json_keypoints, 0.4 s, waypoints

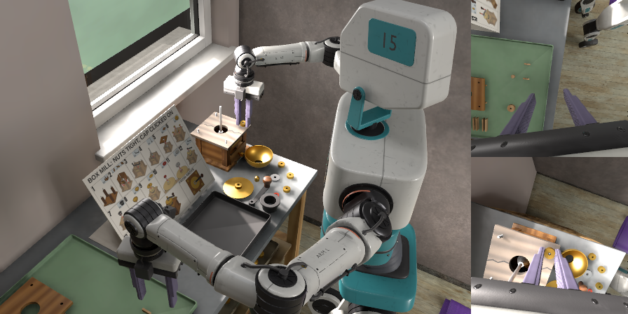R 465 -415 131, 0 0 -100, -99 13 0, 23. L 470 400 227, 0 0 -100, -100 3 0, 64. Base. Camera 137 1009 1215, 18 -74 -65, -97 -24 0
{"right": {"points": [464.5, -415.5, 250.5, 486.3, -417.9, 130.6, 443.3, -412.4, 130.5]}, "left": {"points": [470.2, 399.7, 347.0, 428.0, 400.8, 227.1, 511.8, 398.5, 226.9]}, "base": [0.0, 0.0, 0.000]}

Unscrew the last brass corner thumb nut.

{"right": {"points": [465.7, -415.3, 250.6, 472.2, -407.4, 130.6, 459.0, -422.4, 130.6]}, "left": {"points": [470.4, 399.7, 347.1, 428.2, 400.8, 227.2, 512.0, 398.5, 227.0]}, "base": [0.0, -0.1, 0.000]}
